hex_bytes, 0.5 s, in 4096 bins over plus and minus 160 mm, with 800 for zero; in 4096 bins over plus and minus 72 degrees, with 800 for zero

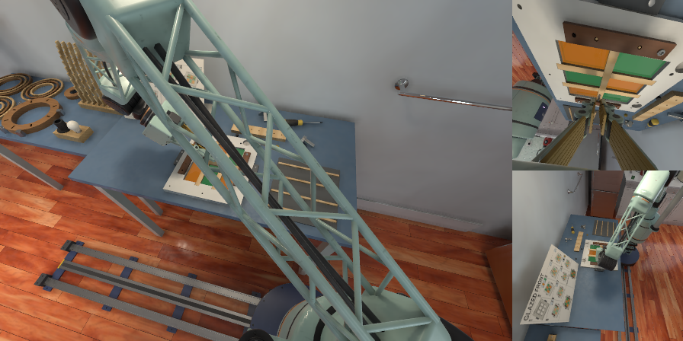R -166 633 507, 73 67 -15, 20 0 98, 9. Base. Camera 1581, 0 82 57, 100 0 0

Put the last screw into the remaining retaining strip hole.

BA65A13BD6A65DB741FFF800800800
